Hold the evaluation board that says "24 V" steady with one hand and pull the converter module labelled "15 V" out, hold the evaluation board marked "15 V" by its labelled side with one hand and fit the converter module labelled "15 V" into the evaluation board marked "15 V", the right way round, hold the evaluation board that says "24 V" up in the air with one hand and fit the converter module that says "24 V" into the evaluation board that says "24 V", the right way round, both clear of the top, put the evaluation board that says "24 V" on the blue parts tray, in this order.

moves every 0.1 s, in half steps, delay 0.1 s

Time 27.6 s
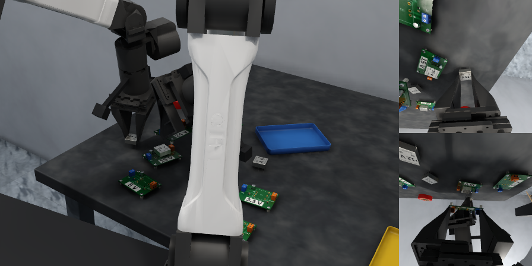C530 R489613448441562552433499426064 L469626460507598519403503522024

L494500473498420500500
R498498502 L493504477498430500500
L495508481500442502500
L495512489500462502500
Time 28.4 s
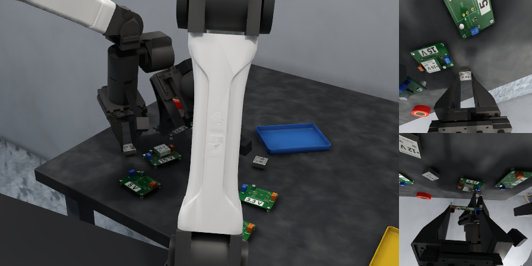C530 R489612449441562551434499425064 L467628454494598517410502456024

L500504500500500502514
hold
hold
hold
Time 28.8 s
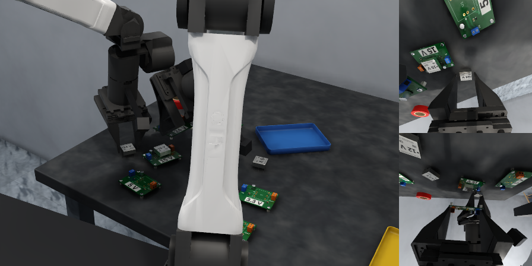C530 R489612449441562551434499425064 L467629453493598517410501456038

L498500500496498497500
R500498500 L497498504491500495500
L500496502475500488500
R498502500 L501494504460500480500
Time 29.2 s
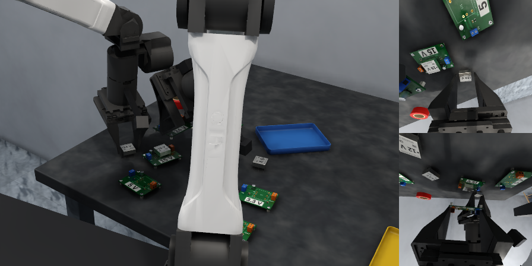C530 R489611449441563551434499425064 L467629454495599513410501456038

R489504505 L502496500447502474500
R478504511 L501496496439502471500
R472500514 L501496494436502469500
R472496514 L501494494438500469500
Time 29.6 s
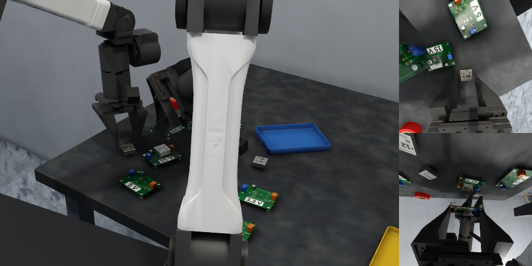C530 R487612450440563550435499424064 L467628454509598484410501456038

R480496511 L501494494447500472500
L501494496462500481500
R495498503 L500496498477500489500
hold
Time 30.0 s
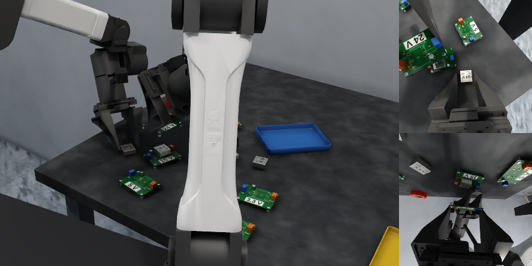C530 R483612452440563550435499424064 L467627453526583451410502456038

hold
L501502494
L501504492498502498500
L501504494
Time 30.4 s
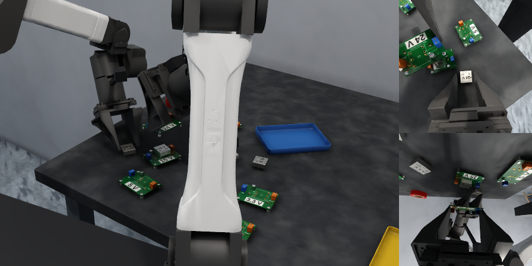C530 R483612452440563550435499424064 L467627452527582449410502456038

hold
L500500498500502500500
L500500498500502500462
hold
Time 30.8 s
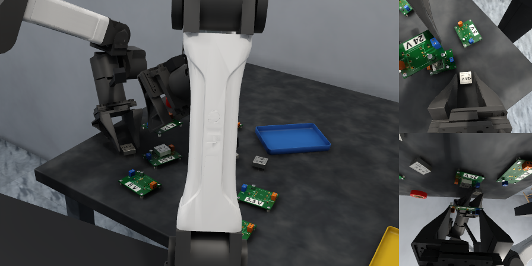C530 R483612452440563550435499424064 L467627452527581449410502457038

hold
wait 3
R500500502 L502490500
R500500500 L502474502500498500500
R504500501 L501452510500488500500
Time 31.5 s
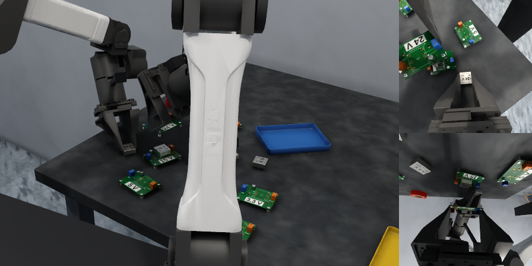C530 R483612452440562550435499424064 L468626452527581449410502457024

R506500503 L504432517500478500500
L524412519498462500500
R501498504502500502500 L546404517498452500500
R498496502 L570414508498452500500
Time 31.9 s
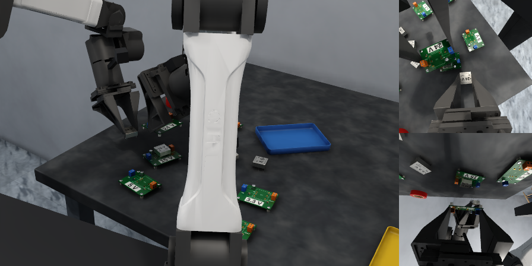C530 R483612452440562550435499424064 L469615454533582452416502446024

R494494501504500503500 L581438495496462499500
L566472487496478501500
L542494488498488502500
L522504487
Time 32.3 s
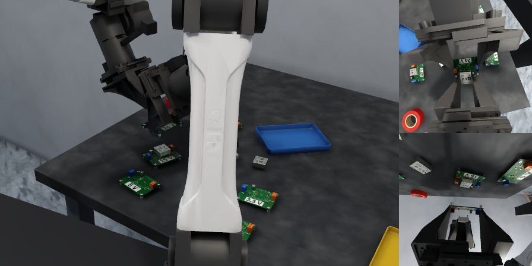C530 R483611452440561551434499424064 L482604455544581461432501426024

L509506491
R498494502 L505504495
hold
hold
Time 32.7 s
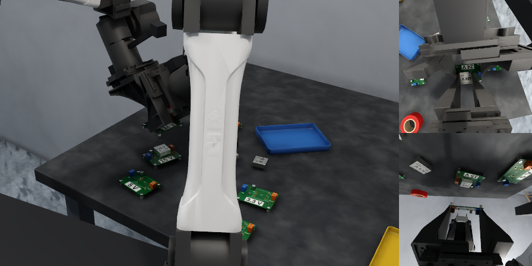C530 R483611452440561551434499424064 L485604453544581461434500425024

L500500498
hold
L500500500
L502500500500502498500
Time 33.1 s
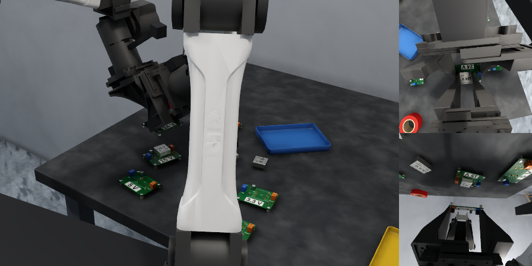C530 R483611452440561551434499424064 L485605453544581461434500425024

L503500496
L505504495498504498500
L503508494
L503506496
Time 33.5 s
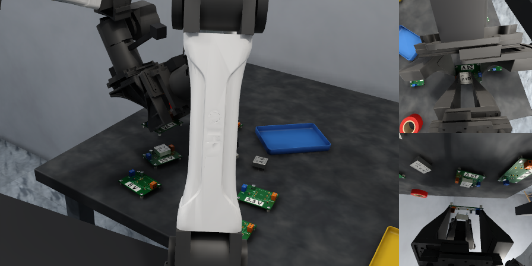C530 R483611452440561551434499424064 L485605452544581460433500426024

L503506496
L502506498
hold
hold
R489474519513494506500 L487526506507500511500
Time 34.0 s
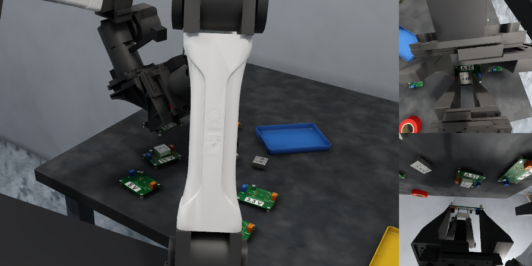C530 R483611452440561551434499425064 L485606452544581460432500426024

R483450538527490510500 L474548515513498522500
R474426553541486512500 L461570521520498533500
R469406564553482513500 L448586525527500540500
R468392572560480516500 L441594530530500545500
R465382576562478517500 L435600531530500549500
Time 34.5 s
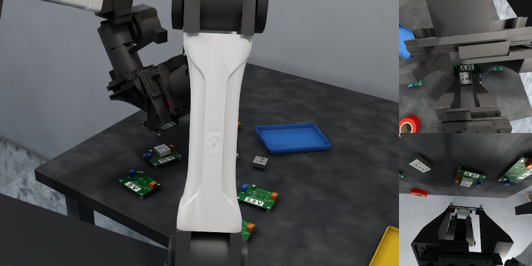C530 R482610453439559553435501424064 L484608452541583462433499426024

R463382574563476515500 L435598531530500549500
R465382574563476515500
R466384572
R467390566559476514500 L441586530526500544500
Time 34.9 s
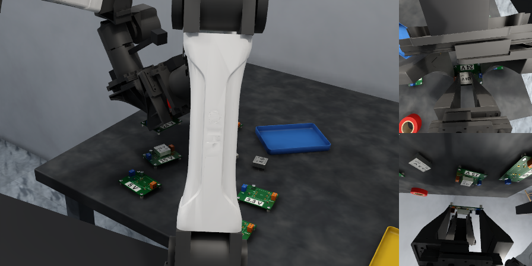C530 R482610454439558554435501424064 L484610453540584463433499426024

R475424547541484510500 L463560521518500529500
R485464524520490505500 L484530510509500511500
R498496500502498500500 L500500500500500498500
R504516484490502497500 L511478491495502489500
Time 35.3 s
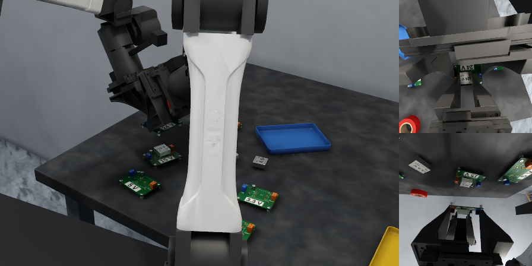C530 R483611453440561552434499425064 L484609453542582461433500426024

R503508490494500497500 L509484495
R502498500502498500500 L502498498498502498500
R498494502 L500502498
hold
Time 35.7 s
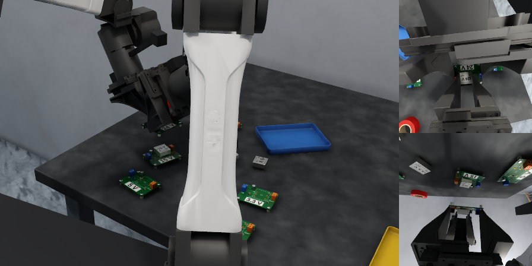C530 R483612452440561551434499425064 L485608452543581461433500426024

hold
hold
L500500498500502498510
L500500498500502498504
R498496500 L500494502
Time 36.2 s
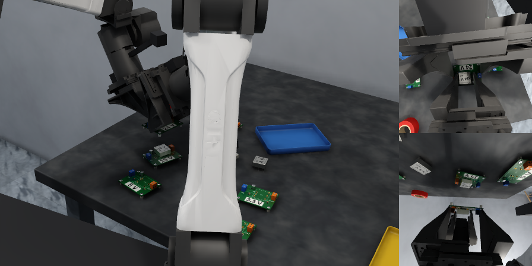C530 R483612452440562551434499425064 L485608452543581460433500426034

R496498499 L497486508
R498500500500500502500 L492476511502500498500
R504500503 L484468516
R517502506500506500500 L475470523500500500500
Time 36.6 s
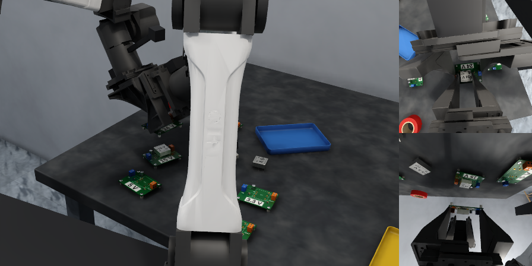C530 R483612452440561551434498425064 L484605453544581461433501426028

R540506514500512500500 L465478532
R569508524502520500500 L458488539500500502500
R599512532502528500500 L454496540
R618514537502534500500 L457498536500500500517
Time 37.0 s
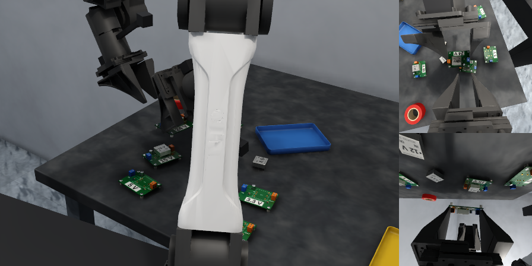C530 R492613455445562556427498431064 L477602459543581461433500426028

R628516538502536500500 L463498533
R628516536502536500500 L472500526
R630516536502538498500 L481500518
R630516536500538498500 L488500511
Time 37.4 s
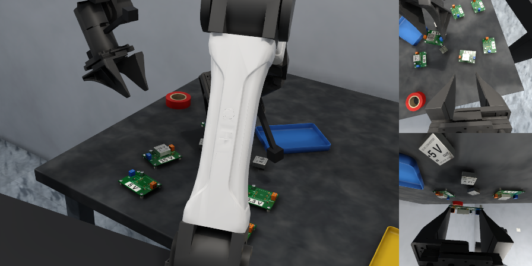C530 R515617461459561568414499449064 L471602465544581461433501426045

R632516537500538498500
R626518536502536500500
R615520532502532500500
R591522525502526500500
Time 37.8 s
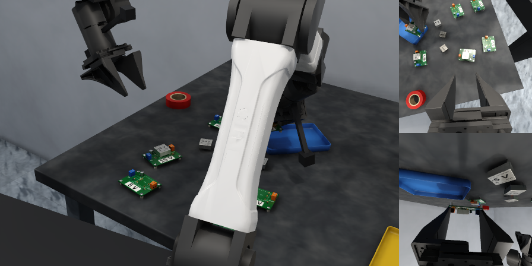C530 R539620468477561575404499471064 L470601466544581461433501426045

R562518519502518498500
R533512511
R515506506
hold
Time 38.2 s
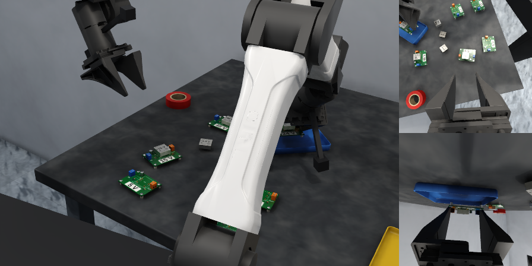C530 R549623470485561578402500481064 L470601466544581461433501426045

hold
hold
R501510504
R499522504
R499528504500498498500
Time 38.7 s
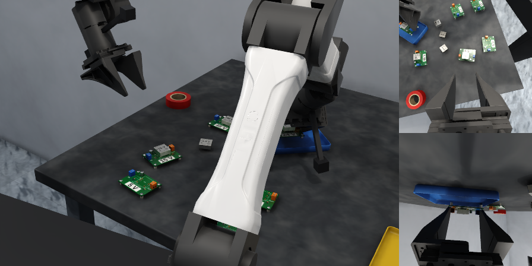C530 R549624470485561578402500481064 L470601466544581461433501426045

R499526504
R501520504
R501512504
R500510502
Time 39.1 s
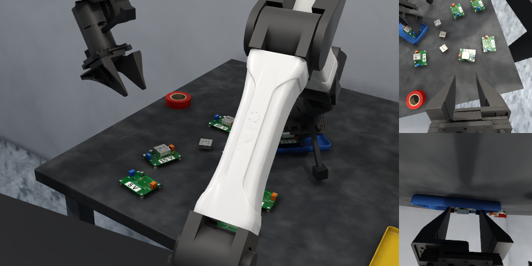C530 R549629471485561578402501480064 L470601466544581461433501426045

R498510498
hold
hold
R499510494496500499510
R499510494496500499506
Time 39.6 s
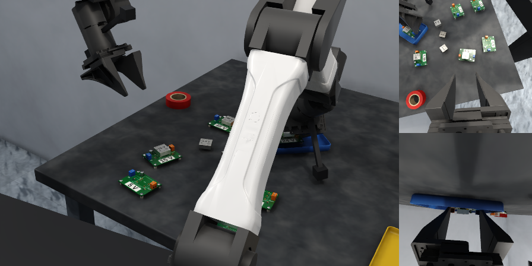C530 R550629472485560578402501480064 L470601466544581461433501426045

R497510495498500502500
hold
R499502494
R503490490
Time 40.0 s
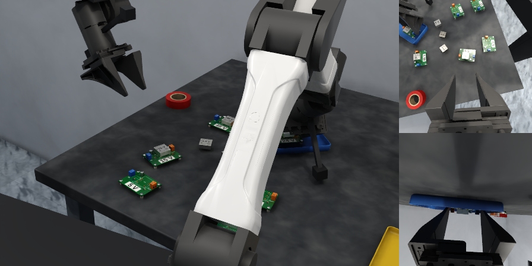C530 R549629472485560579402501480070 L470601466544581461433501426045

R504472482498500500500
R508450473
R512432455
R513424435
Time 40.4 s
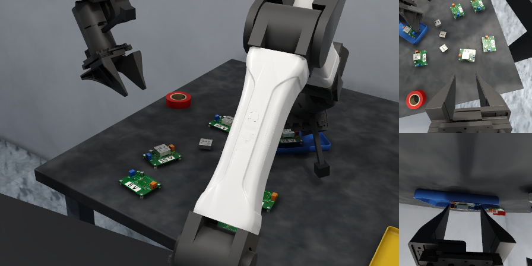C530 R550624469485561578402501480070 L470601466544581461433501426045

R512430431
R508446443
R503468464
R501484482
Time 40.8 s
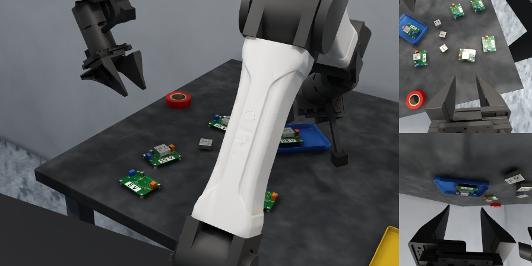C530 R553613459485561578402501480070 L470601466544581461433501426045

hold
hold
hold
hold
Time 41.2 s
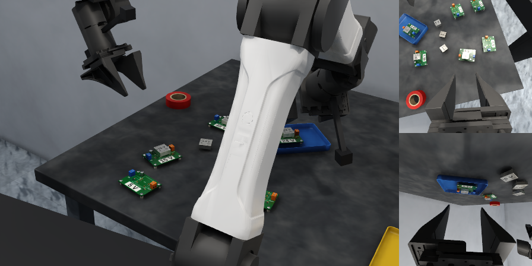C530 R553610456485561578402501481070 L470601466544581461433501426045

hold
hold
hold
hold
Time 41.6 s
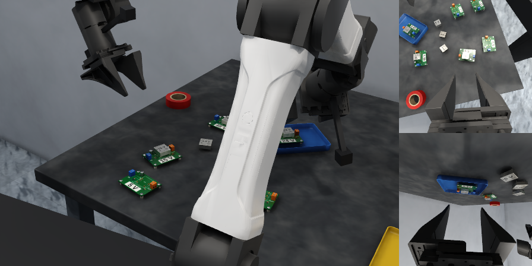C530 R553610456485561578402501481070 L470601466544581461433501426045

hold
hold
hold
hold
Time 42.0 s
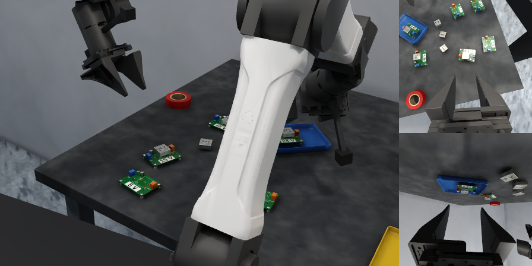C530 R553610456485561578402501481070 L470601466544581461433501426045

done
